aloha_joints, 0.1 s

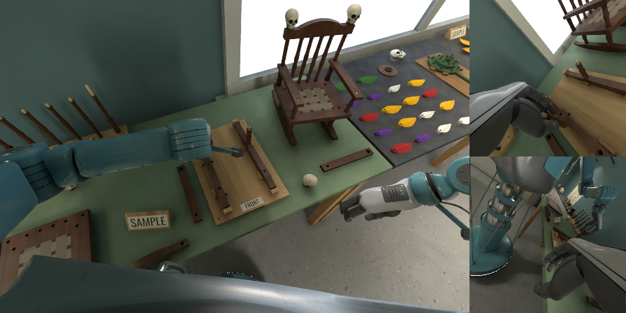R joints 69 75 -97 113 110 -43 -74, 327 -272 876, 1 1 -100, -2 100 1, 35, tips 15 22 125, 24 72 126, 7 71 126. L joints 52 32 -74 116 17 -97 86, 448 126 898, -1 1 -100, -97 -26 1, 10, tips 15 -34 125, 24 -59 125, 7 -60 125. Torso joints 356. Base. Camera 122 8 1399, 55 6 -84, 11 -99 0
[0.908, 0.558, -1.284, 2.017, 0.298, -1.685, 1.504, 0.11, 0.015, -0.034, 0.125, 0.024, -0.059, 0.125, 0.007, -0.060, 0.125, 1.202, 1.310, -1.698, 1.964, 1.928, -0.756, -1.292, 0.36, 0.015, 0.022, 0.125, 0.024, 0.072, 0.126, 0.007, 0.071, 0.126, 0.356, 0.000, 0.000, 0.000]

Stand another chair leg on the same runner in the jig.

[0.936, 0.384, -1.315, 1.903, 0.264, -1.739, 1.528, 0.07, 0.015, -0.037, 0.124, 0.024, -0.058, 0.126, 0.007, -0.059, 0.124, 1.201, 1.309, -1.699, 1.964, 1.929, -0.755, -1.293, 0.36, 0.016, 0.022, 0.125, 0.024, 0.072, 0.126, 0.007, 0.072, 0.126, 0.356, 0.000, 0.000, 0.000]
